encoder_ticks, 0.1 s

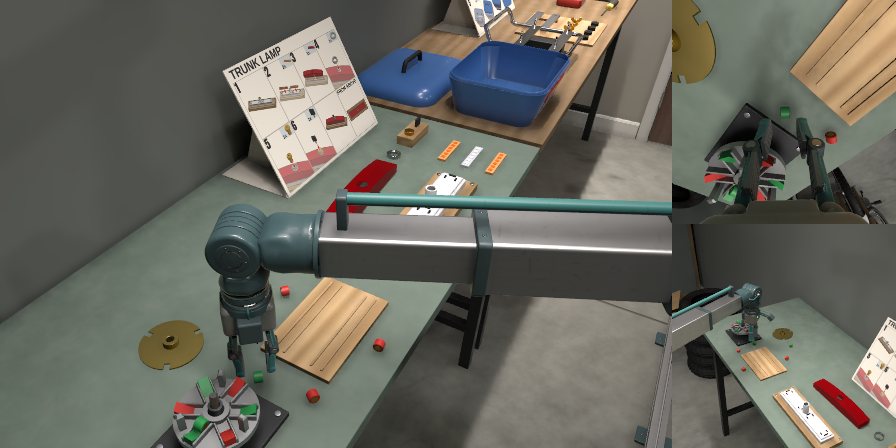R joints -8 88 198 162 0 -88 73, 861 116 51, 0 0 -100, -90 -43 0, 32. Torso joints 657. Base. Camera 607 626 721, 20 -78 -60, -97 -25 0
1955,3049,198,162,2048,1045,2875,32,657,0,0,2048

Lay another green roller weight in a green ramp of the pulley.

1955,3043,198,162,2048,1051,2878,32,657,0,0,2048
